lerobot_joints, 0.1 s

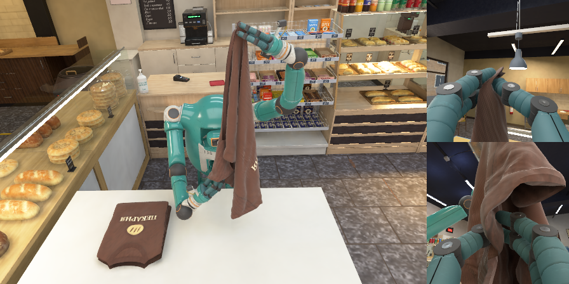R joints 55 1 0 53 140 -84 6, 517 35 1158, -17 70 70, 97 25 -1, 0, tips 0 -7 146, 12 5 147, -12 4 147. L joints 117 45 -17 42 -54 50 -123, 521 121 1732, 29 -82 49, -94 -33 0, 0, tips 0 2 145, 12 -10 150, -12 -13 143. Torso joints 487. Base. Camera 1429 86 1910, -84 -7 -54, -4 100 -5
{"right_j1.pos": 55.0, "right_j2.pos": 1.4, "right_j3.pos": -0.3, "right_j4.pos": 52.7, "right_j5.pos": 140.2, "right_j6.pos": -83.8, "right_j7.pos": 6.1, "right_grip.pos": 0, "right_thumb_x.pos": 0.0, "right_thumb_y.pos": -6.9, "right_thumb_z.pos": 145.7, "right_index_x.pos": 11.5, "right_index_y.pos": 5.0, "right_index_z.pos": 147.4, "right_middle_x.pos": -11.5, "right_middle_y.pos": 3.5, "right_middle_z.pos": 146.9, "left_j1.pos": 117.0, "left_j2.pos": 45.3, "left_j3.pos": -16.8, "left_j4.pos": 42.2, "left_j5.pos": -54.1, "left_j6.pos": 49.6, "left_j7.pos": -123.2, "left_grip.pos": 0, "left_thumb_x.pos": 0.0, "left_thumb_y.pos": 1.6, "left_thumb_z.pos": 144.6, "left_index_x.pos": 11.5, "left_index_y.pos": -10.0, "left_index_z.pos": 149.6, "left_middle_x.pos": -11.5, "left_middle_y.pos": -13.1, "left_middle_z.pos": 143.0, "t1.pos": 486.6, "forward.pos": 0.0, "left.pos": 0.0, "turn_left.pos": 0.0}

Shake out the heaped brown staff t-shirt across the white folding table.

{"right_j1.pos": 54.1, "right_j2.pos": 4.6, "right_j3.pos": 0.4, "right_j4.pos": 58.4, "right_j5.pos": 138.7, "right_j6.pos": -79.1, "right_j7.pos": 9.7, "right_grip.pos": 0, "right_thumb_x.pos": 0.0, "right_thumb_y.pos": 21.9, "right_thumb_z.pos": 127.8, "right_index_x.pos": 11.5, "right_index_y.pos": -19.4, "right_index_z.pos": 133.9, "right_middle_x.pos": -11.5, "right_middle_y.pos": -19.9, "right_middle_z.pos": 134.1, "left_j1.pos": 117.3, "left_j2.pos": 48.1, "left_j3.pos": -17.8, "left_j4.pos": 40.1, "left_j5.pos": -55.0, "left_j6.pos": 52.6, "left_j7.pos": -123.4, "left_grip.pos": 0, "left_thumb_x.pos": 0.0, "left_thumb_y.pos": -23.9, "left_thumb_z.pos": 127.8, "left_index_x.pos": 11.5, "left_index_y.pos": 21.4, "left_index_z.pos": 133.2, "left_middle_x.pos": -11.5, "left_middle_y.pos": -4.6, "left_middle_z.pos": 139.7, "t1.pos": 486.8, "forward.pos": 0.0, "left.pos": 0.0, "turn_left.pos": 0.0}
